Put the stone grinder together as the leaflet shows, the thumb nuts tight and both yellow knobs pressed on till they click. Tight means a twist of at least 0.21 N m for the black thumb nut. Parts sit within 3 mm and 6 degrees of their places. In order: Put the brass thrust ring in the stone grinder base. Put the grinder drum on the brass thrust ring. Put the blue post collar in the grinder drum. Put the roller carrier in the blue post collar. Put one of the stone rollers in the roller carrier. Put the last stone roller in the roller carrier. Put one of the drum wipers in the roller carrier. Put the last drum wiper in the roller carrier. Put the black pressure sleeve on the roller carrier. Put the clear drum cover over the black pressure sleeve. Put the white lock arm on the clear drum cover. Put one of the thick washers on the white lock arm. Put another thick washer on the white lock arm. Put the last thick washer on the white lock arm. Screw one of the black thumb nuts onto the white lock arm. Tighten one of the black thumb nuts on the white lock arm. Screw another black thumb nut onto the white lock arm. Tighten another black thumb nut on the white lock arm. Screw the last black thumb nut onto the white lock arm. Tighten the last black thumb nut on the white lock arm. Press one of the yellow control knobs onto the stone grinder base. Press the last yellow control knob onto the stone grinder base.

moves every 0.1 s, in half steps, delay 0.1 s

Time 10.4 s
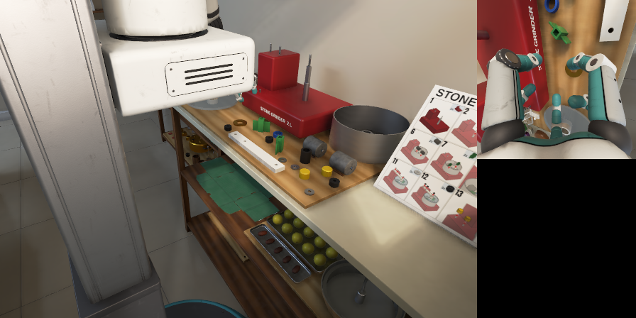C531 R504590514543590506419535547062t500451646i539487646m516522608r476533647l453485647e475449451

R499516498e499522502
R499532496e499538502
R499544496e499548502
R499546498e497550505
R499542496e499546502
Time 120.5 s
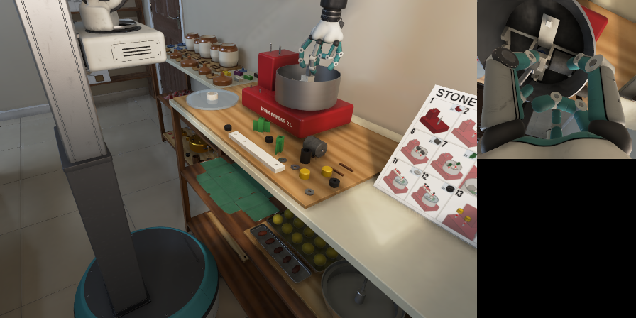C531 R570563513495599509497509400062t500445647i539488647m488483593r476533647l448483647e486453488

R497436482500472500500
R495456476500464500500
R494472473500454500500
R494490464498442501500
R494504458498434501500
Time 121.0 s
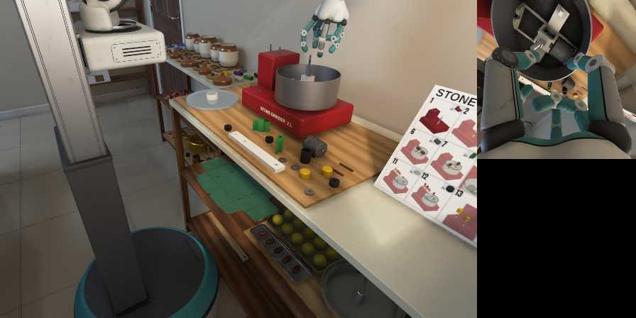C531 R569550508492599507530509405062t500445647i539488647m488483593r476533647l448483647e482447485

R494518456501430502500
R492526457501428502500
R491532455500426500500
R491532455499426498500
R489534455500428500500
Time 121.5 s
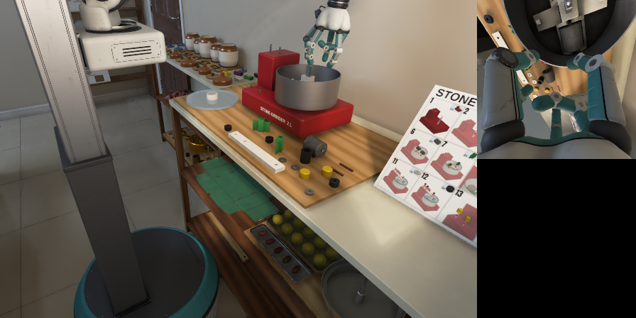C531 R568557496489599500582509444062t500445647i539488647m488483593r476533647l448483647e484449482

R492534457500428500500
R492536457500426500500
R492536457499426498500
R489536455500426500500
R491534455500428500500
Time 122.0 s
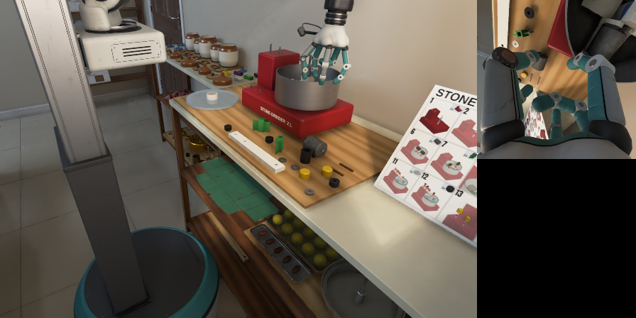C531 R566567484492599493599509509062t500445647i539488647m488483593r476533647l448483647e485450479

R491534455499428498500
R492534457499426498500
R492534457500426500500
R491536455498426501500
R489538455499428498500
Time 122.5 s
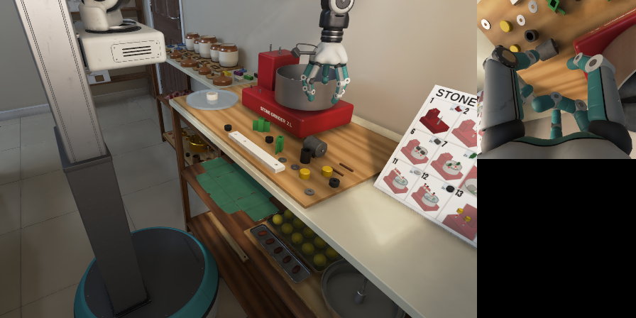C531 R565577472498599490571509570062t500445647i539488647m488483593r476533647l448483647e486451475

R489540455499428498500
R490544457500430500500
R494548462500436500500
R494552473500454500500
R495554483499472498500
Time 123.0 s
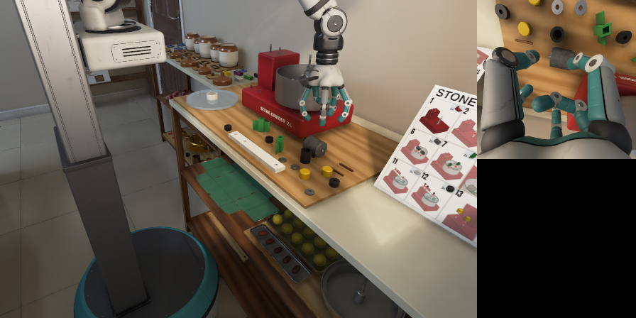C531 R563589460504599491516508598062t500445647i539488647m488483593r476533647l448483647e488454469

R496544493499486498500
R497530497
R498512499
hold
hold
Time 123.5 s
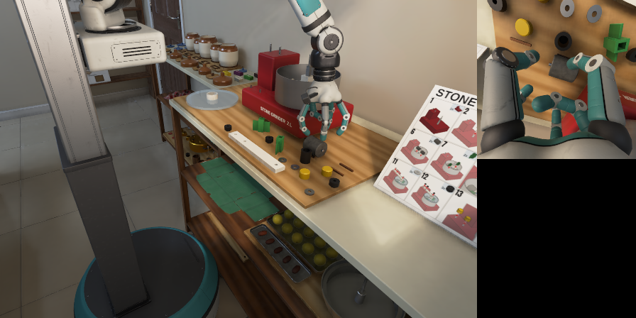C531 R563598459506599491507508599062t500445647i539488647m488483593r476533647l448483647e492459468

R498498501
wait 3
R498512501
R499530502500498500500
R499544502
R498548501
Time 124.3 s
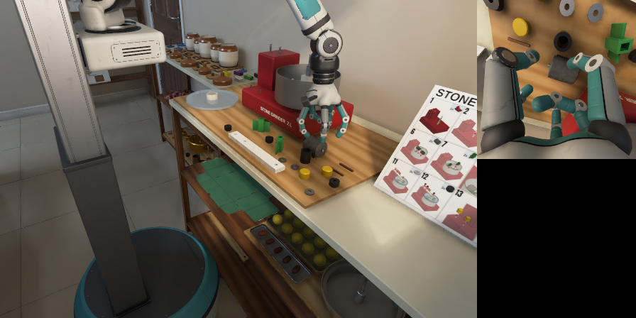C531 R563602459506599491507508599062t500445647i539488647m488483593r476533647l448483647e493462468

R500542500
R498532501
R498522501
R498514499
R498506499
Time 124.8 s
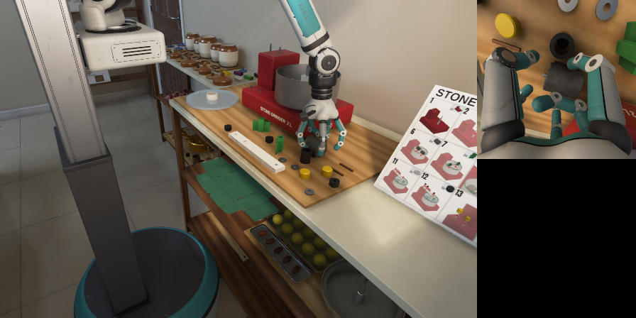C531 R563612459505599491507508599062t500445647i539488647m488483593r476533647l448483647e497469468

R498500501
hold
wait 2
Ri491503500r506493500
hold
Ri491503500r506492500
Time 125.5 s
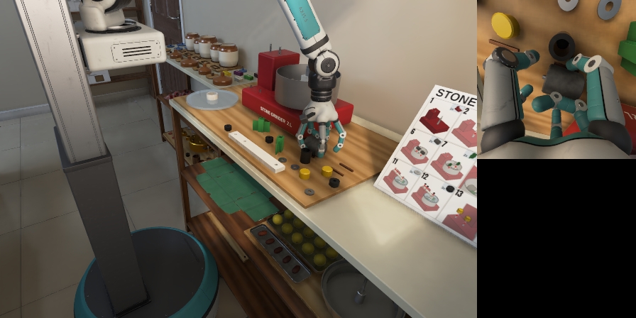C531 R563613459506599491507508599059t500445647i535489647m488483593r479530647l448483647e497470468

Ri490503499r505493499
Ri489503499r506491499
Ri489504498r507490498
Ri489504497r508489496
Rr510487494
hold
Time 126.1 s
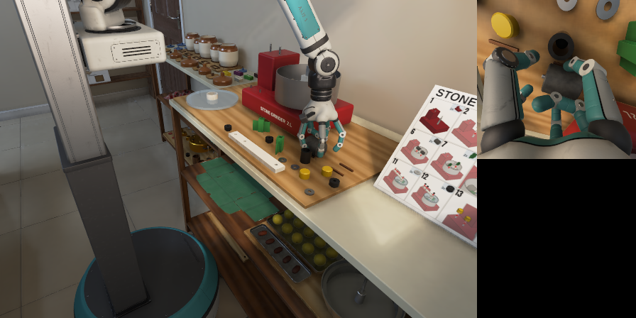C531 R563613460506599491507508599056t500445647i532488649m488483593r481525649l448483647e497470468

Rr511488494
hold
hold
R498478499
R498454499
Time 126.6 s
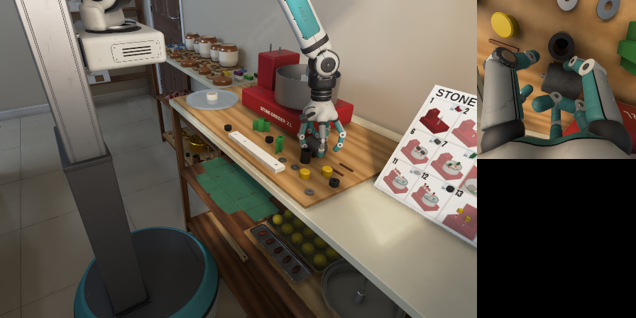C531 R563613460505599491507508599055t500445647i532488650m488483593r481524649l448483647e497470468

R499424498
R498404501
R497402505
R497410511
R498418521
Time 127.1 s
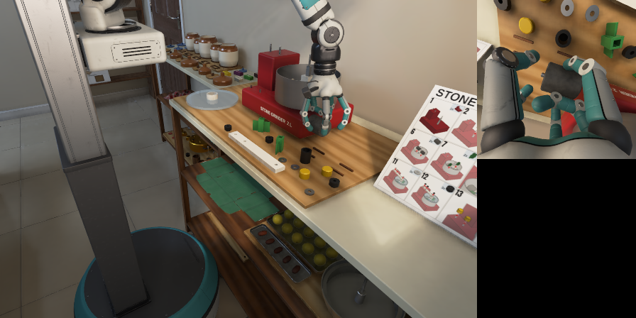C531 R563592460506599491507508599054t500445647i532487650m488483593r481523648l448483647e490457468

R496422530
R495426541
R493430550
R493434562
R493438571
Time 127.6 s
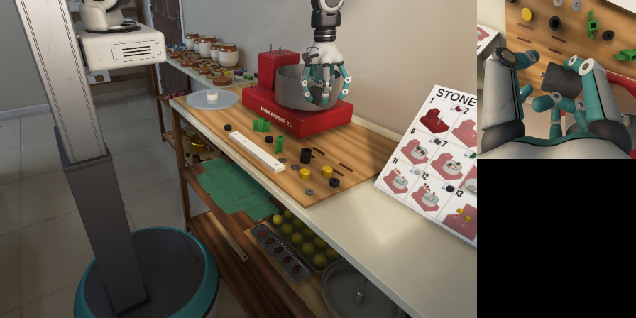C531 R562573470506599491507509599054t500445647i532487650m488483593r481523648l448483647e482445473

R492440581
R491442588
R493442591501500502500
R493442591
R490444590
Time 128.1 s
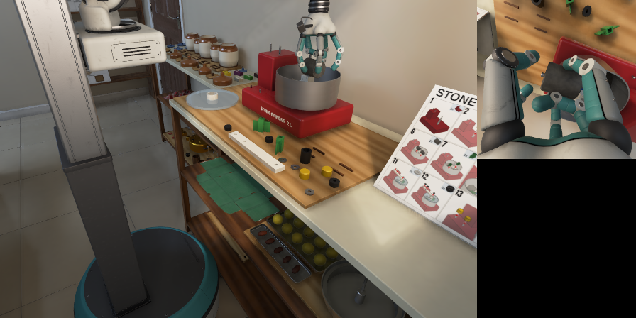C531 R561558493505599491507509599054t500445647i532487650m488483593r481523648l448483647e474439482

R490444590
R492444590
R493448587
R493458579
R493472571
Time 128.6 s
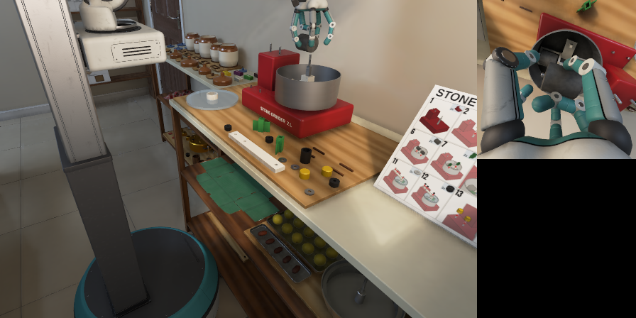C531 R558544518505599491507509599054t500445647i532487650m488483593r481523648l448483647e469436491

R494488560
R493502550
R494522539
R497538532
R498554521
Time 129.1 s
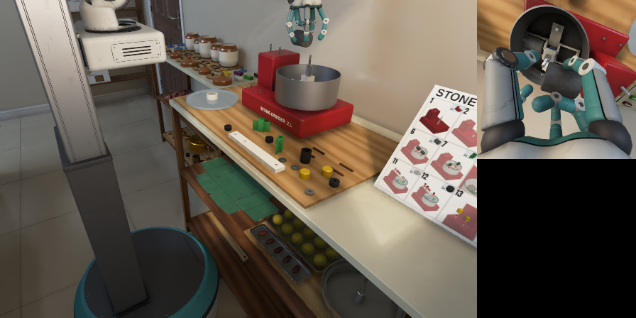C531 R557546532505599491507509599054t500445647i532487650m488483593r481523648l448483647e470439497

R497566511
R497580503
R498586501
R499580498
R499564498
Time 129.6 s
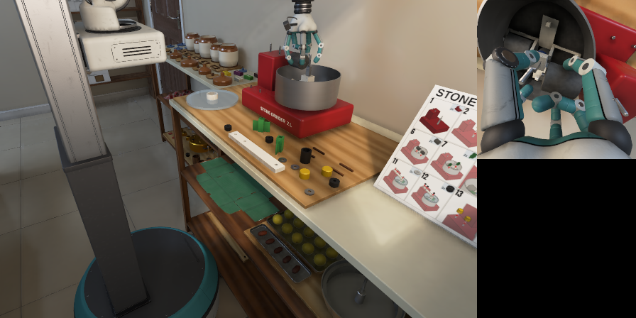C531 R557567535505599491507509599054t500445647i532487650m488483593r481523648l448483647e476447502

R498544499
R497526497
R497510497
hold
R499496498
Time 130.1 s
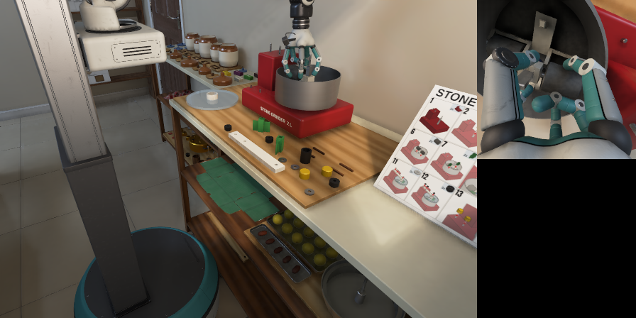C531 R557576535505599491507509599054t500445647i532487650m488483593r481522648l448483647e480453504

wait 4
R500506500500502500500
R502518499
R501526498
R499526496
R498522499501500498500
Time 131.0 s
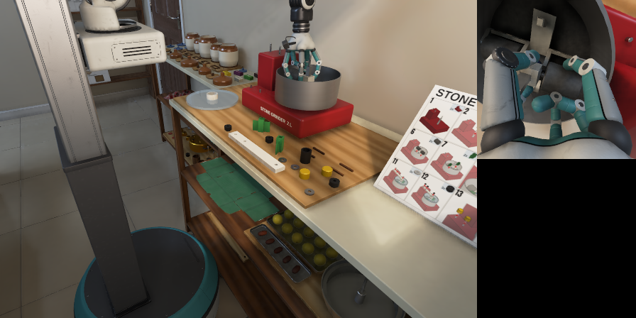C531 R557580535505599491508509599054t500445647i532487650m488483593r481522648l448483647e482455505

R498518499
R498514499500500500500
R499510498
R499504498
hold
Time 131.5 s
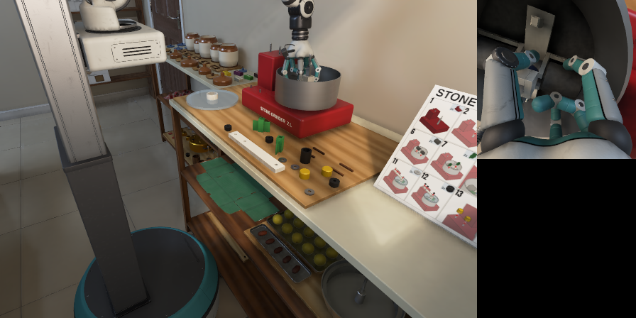C531 R557586535505599491508509599054t500445647i532487650m488483593r481522648l448483647e483458506

hold
hold
Ri504499500r495507499
Ri505498500r496506499
Ri507498500r496506498
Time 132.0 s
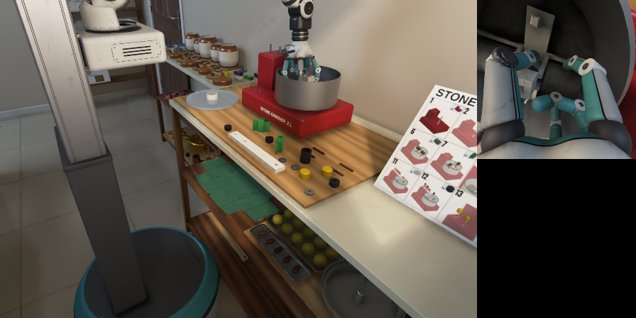C531 R557586535505599491508509599055t500445647i533487650m488483593r481524648l448483647e483459506

R499500498i504499500r495507500
Ri500501500r497505501
Ri499502499r499503501
R497498497i500502498
hold
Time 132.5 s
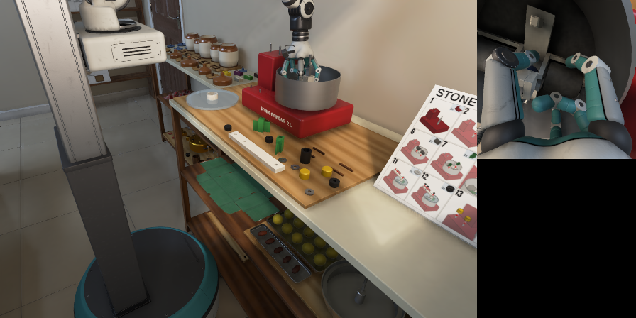C531 R557586535505599491508509599062t500445647i538486650m488483593r475532648l448483647e484459506

Ri500501498
hold
Ri501500499r501500499
hold
R499496498
R499478498r500501500
R499456498
